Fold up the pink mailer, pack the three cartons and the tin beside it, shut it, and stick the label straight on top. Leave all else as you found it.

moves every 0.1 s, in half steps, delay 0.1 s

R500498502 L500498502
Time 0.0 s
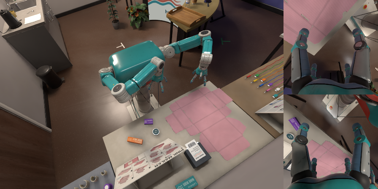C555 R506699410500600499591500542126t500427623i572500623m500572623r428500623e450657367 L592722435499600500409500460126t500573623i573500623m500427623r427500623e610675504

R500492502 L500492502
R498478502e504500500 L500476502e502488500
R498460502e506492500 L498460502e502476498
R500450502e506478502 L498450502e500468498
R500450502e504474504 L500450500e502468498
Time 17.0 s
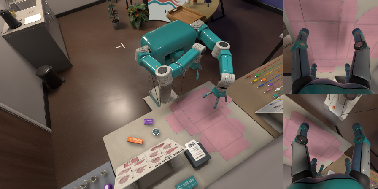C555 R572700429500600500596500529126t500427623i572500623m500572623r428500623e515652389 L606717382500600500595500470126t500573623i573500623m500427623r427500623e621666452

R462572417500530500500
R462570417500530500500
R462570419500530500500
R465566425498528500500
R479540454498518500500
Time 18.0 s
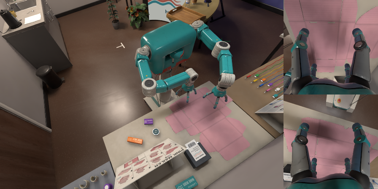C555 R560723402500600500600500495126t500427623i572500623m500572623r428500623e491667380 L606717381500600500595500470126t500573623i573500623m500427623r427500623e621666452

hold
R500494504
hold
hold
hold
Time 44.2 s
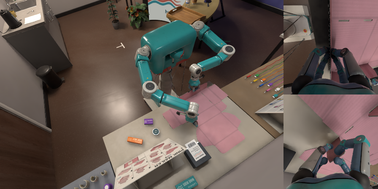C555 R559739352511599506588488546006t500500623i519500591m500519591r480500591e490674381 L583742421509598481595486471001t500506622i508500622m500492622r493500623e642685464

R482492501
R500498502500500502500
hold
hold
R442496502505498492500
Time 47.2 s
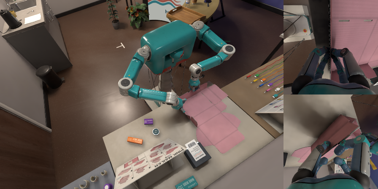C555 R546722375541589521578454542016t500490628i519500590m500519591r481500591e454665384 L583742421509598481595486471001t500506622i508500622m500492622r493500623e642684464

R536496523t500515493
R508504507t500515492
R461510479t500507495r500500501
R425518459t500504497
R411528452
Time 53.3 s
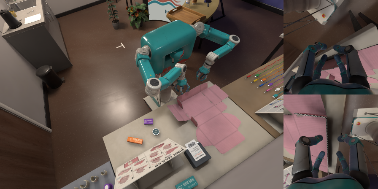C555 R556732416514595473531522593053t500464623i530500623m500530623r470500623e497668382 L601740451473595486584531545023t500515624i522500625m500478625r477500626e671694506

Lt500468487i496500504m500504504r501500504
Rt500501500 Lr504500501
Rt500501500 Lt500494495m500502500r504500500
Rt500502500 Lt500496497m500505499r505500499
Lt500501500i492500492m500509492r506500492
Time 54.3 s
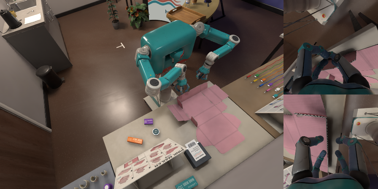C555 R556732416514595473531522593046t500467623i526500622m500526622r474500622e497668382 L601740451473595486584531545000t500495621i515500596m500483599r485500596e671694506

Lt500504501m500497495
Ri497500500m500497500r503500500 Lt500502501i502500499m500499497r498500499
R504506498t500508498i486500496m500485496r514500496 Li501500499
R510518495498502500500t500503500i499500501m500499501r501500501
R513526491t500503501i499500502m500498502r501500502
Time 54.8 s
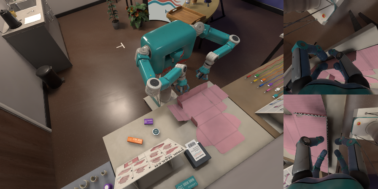C555 R557734415514595473531522593036t500471622i520500620m500520621r480500621e497668382 L601740451473595486584531545006t500500623i519500591m500481591r481500591e671694506

R509526491500502500500t500502502i501500503m500500503r500500503
R505524492t500503501m500497501
R503522492t500505500i496500500m500495500r505500500
R500514494t500506500i495500500m500494500r506500500
Rt500505500i495500500m500494500r506500500
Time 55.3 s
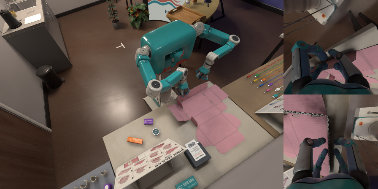C555 R559741413514595473532522592030t500475623i519500623m500518623r481500624e498673382 L601740451473595486584531545006t500500624i519500591m500481591r480500591e671694506

Rt500505500i495500500m500494500r506500500
Rt500505500i495500500m500494500r506500500
Rt500505500i495500500m500494500r507500500
R500498502t500505500i495500500m500494499r507500499
Rt500505500i494500500m500493499r507500499
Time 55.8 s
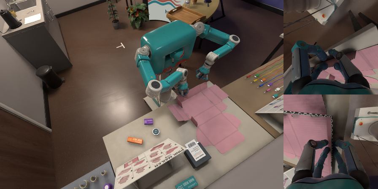C555 R559741412514595473532522592014t500483623i513500623m500510624r489500624e498673382 L601740451473595486584531545006t500500624i519500591m500481591r480500591e671694506

R500502500t500505500i494500500m500499499r502500499
R500504498t500505500i494500500m500499499
R500504498t500505500i499500499
Rt500505500
Rt500507496i485500492m500487493r514500493
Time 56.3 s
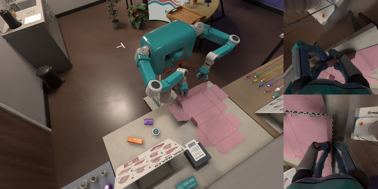C555 R559742412514595473532522592007t500490624i509500624m500509624r490500624e498674382 L601740451473595485584531545006t500500624i519500591m500481591r480500591e671694506

R500502500t500516489i472500481m500474482r526500482
Rt500523481i463500468m500465469r535500469
Rt500522483m500466470r535500469
Rt500520484i465500469r535500470
Rt500520485i466500470m500468471
R500504502
R500508500
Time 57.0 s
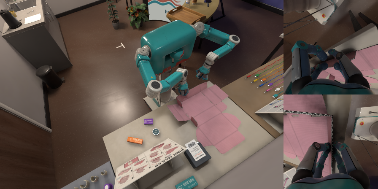C555 R560742412515595472532522592001t500493622i507500623m500507623r491500623e498674382 L601740451473595486584531545006t500500624i519500591m500481591r480500591e671694506

R500508496498500500500 L503510488498500502500
R503506492494498498500 L510528467496502506500
R507504486502498502500 L517526457498502506500
R509502481517500511500 L521508459
R505500486519500511500 L529492462
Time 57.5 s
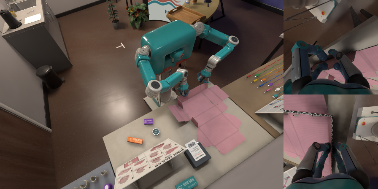C555 R561742410515595472532522592001t500493622i507500623m500507622r492500623e498674382 L604744445470594484583534543006t500500624i519500591m500481591r481500590e670696506

L541488461
L543488457500500500500
R498506500502500502500 L531486452r499500502
L514482449
Ri466501470m500468472r534501470 L502484446
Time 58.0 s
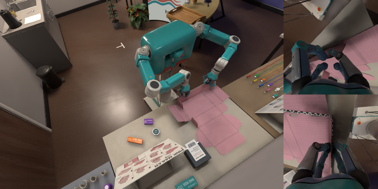C555 R561741409512597478532517593001t500493622i507500623m500507622r492500623e497673382 L613741433469594484583534543006t500500624i519500591m500481591r481500591e670693502

Ri466501470r534501470 L488486445
Rt500519486i466501471r534501470 L474488448
Ri466502471r534502470 L461492457t500499499
Ri466502471r534502470 L454494467
Ri466502470r534502469 L449498478
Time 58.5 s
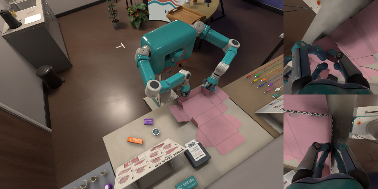C555 R561741409512597478532517593001t500493622i507500623m500507622r492500623e497673382 L607739420470594484583534543006t500500623i519500591m500481591r481500591e664693489

Ri466502470r535502469 L447502490
Ri466502471r535502470 L448504502
Ri466502471r535502470 L453506511
Ri466502470r535502469 L465506516
Ri466502470m499468472r535502469 L479504513
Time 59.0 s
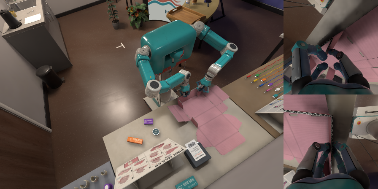C555 R561741409512597478532517593001t500493622i507500623m500507622r492500623e497673382 L593740419470594484584534543006t500500623i519500591m500481591r481500591e657695482

Ri466502470m499468472r535502469 L489500507
Ri466502470m499468472r535502469 L496498504
Ri466502470m499468472r535502469 L520494495
Ri466502470m499468472r535502469 L553488484t500499500
Ri466502470m499468472r535502469 L575486489
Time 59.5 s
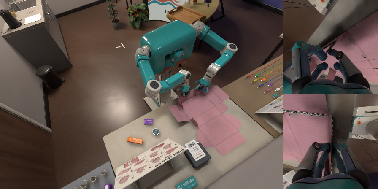C555 R561741409512597478532517593001t500493622i507500623m500507622r492500623e497673382 L595740419470594484583534543005t500499623i519500591m500481591r481500591e657695482

Ri466502470m499468472r535502469 L577490512
Ri466503470m499468472r535502469 L564498531t500501500
Ri466503470m499468472r535503469 L545502539
Ri466503470m499468472r535503469 L526502530
Ri466503470m499468472r535503469 L509500513
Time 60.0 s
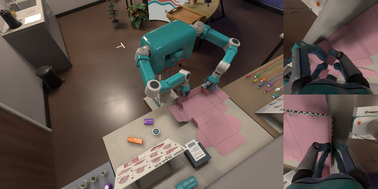C555 R561741409512597478532517593001t500493622i507500623m500507622r492500623e497673382 L612739424470594484583535543006t500500623i519500591m500481591r481500591e666693493

Ri466503471m499468472r535503469
Ri466503471m499468472r535503469
Ri466503471m499468472r535503469
Ri466503471m499468472r535503469
Ri466503471m499468472r535503469
Rt500518487i466503471m499468472r535503469 L500498500
Ri466503470m499468472r535503468
Ri466503470m499468472r535503468
Ri466503470m499468472r535503468 L500498500
Ri466503470m499468472r535503468
Ri466503470m499468472r535503468 L506498496
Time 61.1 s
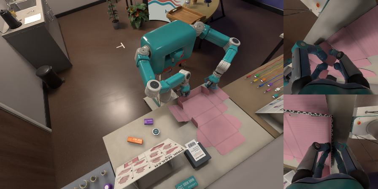C555 R561741409512597478532517593001t500493622i507500623m500507622r492500623e497673382 L612739425470594484583534543006t500500623i519500591m500481591r481500591e667693495

Ri466503470m499468472r535503468 L526492478504500494500
Ri466503470m499468472r535503468 L547486459507502488500
Ri466503470m499468472r535503468 L556484450505502488500
R498502500i466503470m499468472r535503468 L560488446505502486500
R500488498506498504500i466503470m499468472r535503468 L577492431509500481500
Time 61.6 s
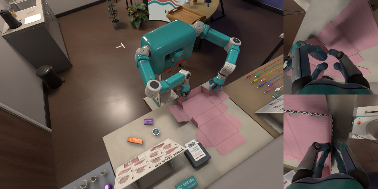C555 R561741409512597478532517593001t500493622i507500623m500507622r492500623e497673382 L621738418475596487586528543006t500500623i519500591m500481591r481500591e665689490

R500472496510498505500i466503470m499468471r535503467 L588500418510500479500
R502458494512500505500i466503470m499468472r535503467 L578514421507500482500
R504452494512500507500i466503471m499468472r535503468 L563526430505500486500
R504448494512500507500i466503471m499468472r535503468 L548540441503500490500
R503448492514500507500i466503471m499468472r535503468 L529556456
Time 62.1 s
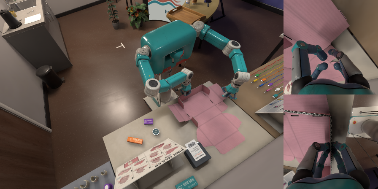C555 R562734408507599486531511595001t500493622i506500623m500507622r492500623e496668381 L642741398490599496589511544006t500500623i519500591m500481591r481500591e653684472

R502456494512500507500i466503471m499468472r535503468 L512560473496500496500
R502472498508500503500i466504471m499468472r535503468 L501548488492500495500
R502486500i466504471m499468472r535503468 L488528493
Ri466504471m499468472r535503468 L479510490
Ri467504471m499468472r535503468 L469500486498498500500
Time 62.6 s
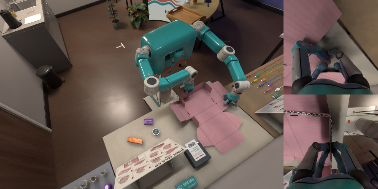C555 R563725406504600495531504595001t500493622i506500623m500507622r492500623e495664381 L645754391493600493589509544006t500500623i519500591m500481591r481500591e643688465

R498498502i467504471m499468472r535503468 L467496486496498500500
R498510504496498500500t500518488i467504471m499468472r535503468 L475496490496500498500
R495532508490500495500i467504471m499468472r535503468 Lt500499500
R495548512486500493500i466504471m499468472r535503468
R495554514484498493500i466504470m499468471r535504467 Lt500498500
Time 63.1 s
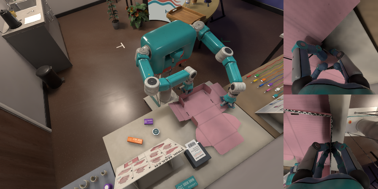C555 R562729407505599491531507595001t500493622i507500623m500507622r492500623e495666381 L639754387494599491589509544007t500501623i519500591m500481591r481500591e639689463

R495550512486498493500i466504470m499468472r535504467 L496496500
R495546510488500493500i466504470m499468472r535504467 L492490497
R495532508492500495500i466504470m499468472r535504467 L486478495
R498514506496498498500i466504470m499468472r535504467 L482464493502500502500
R500508502t500521484r534500471 L477460490
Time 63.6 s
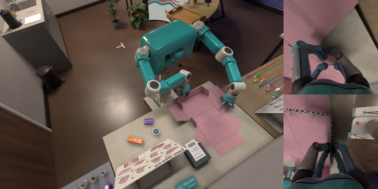C555 R561741409511597480532516593001t500493622i507500623m500507622r492500623e496673382 L638752387494599491589509544007t500501624i519500591m500481591r481500591e639688463

L469462486
L463464481t500498498
L457472481498500500500e479480484
L455482479494500506500
L455494479489502517500
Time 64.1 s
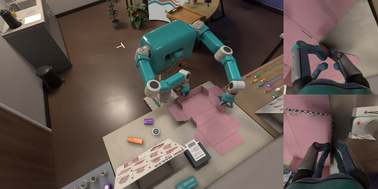C555 R561741409512597479532517593000t500493622i507500623m500507622r492500623e496673382 L629743383493599492589510544007t500501624i519500591m500481591r481500591e634682459

L457506479484502529500t500497498
L463516479482502533500
L467522484482502525500
L469526486487502511500
L477528488490500503500
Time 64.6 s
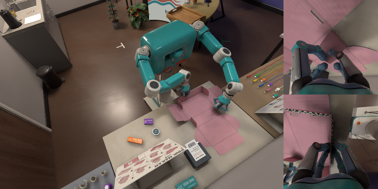C555 R561741409512597479532517593000t500493622i507500623m500507622r492500623e496673382 L617745377471593478585535540005t500499622i519500591m500481591r481500591e634688460

L482530493
L490524497496500500500
Lt500500501
Lt500501501
Lt500502502
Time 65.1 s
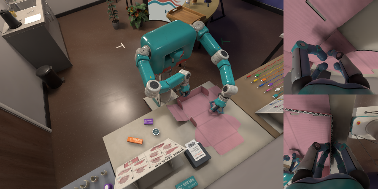C555 R561741409512597479532517593000t500493622i507500623m500507622r492500623e496673382 L613752375470592473584539538003t500498621i519500591m500481591r481500591e632692460

L508484503502500500500
L523462510508500501500t500503502
L539452517512500501500
L548458524512500501500
L550470526513500491500
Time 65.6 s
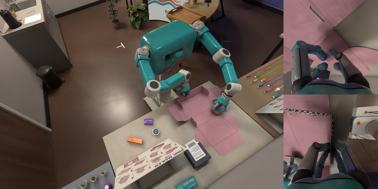C555 R561741409512597479531517593000t500493622i507500623m500507622r492500623e496673382 L618746377470593478584537540006t500500624i519500591m500481591r481500591e634689461

L550484526516498473500t500500499
L550488536520498467500
L552478554520498473500e541474517
Re504496500 L542478551515500483500
L520488528
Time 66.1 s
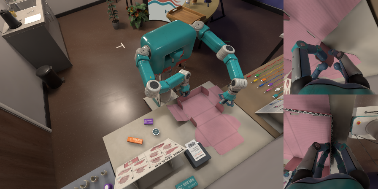C555 R561741409512597479531516593000t500493622i507500623m500507622r492500623e496673382 L632740387489599492589513545006t500500623i519500591m500481591r481500591e642682463

hold
hold
L500498500
L516496523498500504500
L545496567495502512500
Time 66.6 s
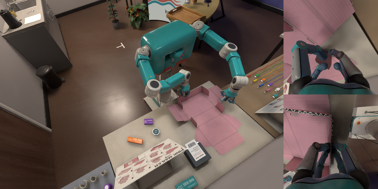C555 R561741409512597479531517594000t500493622i507500623m500507622r492500623e497672382 L635739390492600496589509544006t500500623i519500591m500481591r481500591e645681465

R500502500 L569502605491502519500
R500490498504500504500 L574512622490502521500
R500476496508500505500 L562526617493502518500
R501460492510500505500 L541546601
R502458494510498505500 L521558574e523522568
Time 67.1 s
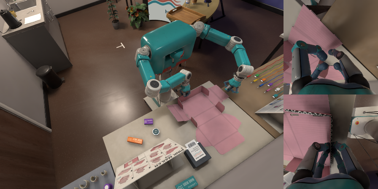C555 R561739409510598482531514594001t500493622i507500623m500507622r492500623e496671381 L650742416478597489587525542006t500500623i519500591m500481591r481500591e668688494

R502468496508498505500t500520485r534500470 L505558538e506520532
R500482496 L491542509
L476518494
L467504488
L465498483
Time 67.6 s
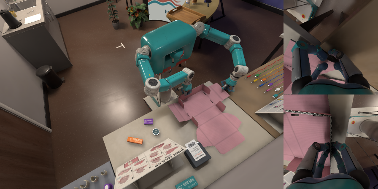C555 R562733407507599487530510595001t500493622i507500623m500507622r492500623e495667381 L650754425477597489587526542006t500500623i519500591m500481591r481500591e670693503

R498504504 L471496486
R498518506494500498500 L482496493
R495532508490500495500 L486496495498500506500t500498500
R495536508490500495500 L488496497493500514500t500497499
R496530506492500495500 L486482495488500521500t500493497
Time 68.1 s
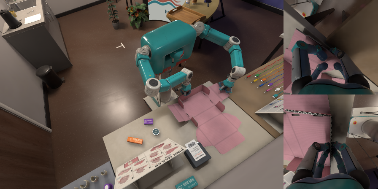C555 R562737408509598483530513594001t500493622i507500623m500507622r492500623e496669381 L645754423476596488587527542012t500506626i519500591m500481591r481500591e669694500

R498520504494500498500 L480452493486502529500t500493497
R498512502 L473422490486502529500t500488495
R498508502 L467412488t500491496
L453416479t500493496
L438418469r500500499
